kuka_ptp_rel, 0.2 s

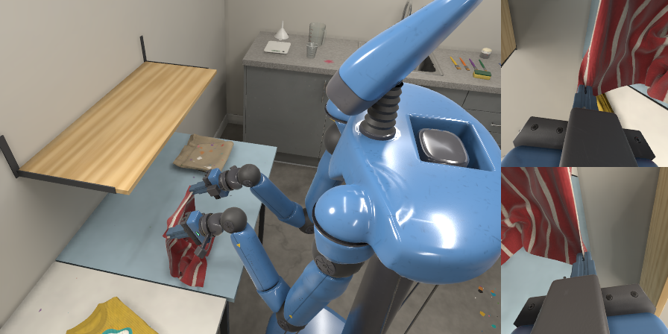R joints -16 3 138 -15 -81 -80, 551 -136 1005, 88 0 -47, 47 0 88, 3. L joints -29 7 134 -25 -83 -72, 550 68 1003, 88 0 -48, -48 0 -88, 2. Torso joints 582. Base. Camera 178 731 1851, 15 -77 -62, -98 -22 2

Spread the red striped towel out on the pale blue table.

R: PTP_REL {A1 0.00, A2 -0.04, A3 0.08, A4 0.00, A5 -0.02, A6 0.00}
R: GRIP(0.0)
L: PTP_REL {A1 -0.07, A2 -0.14, A3 0.11, A4 -0.13, A5 0.23, A6 0.05}
L: GRIP(0.6)
SET_base({forward -19.7, left -10.9, turn_left 0.01})
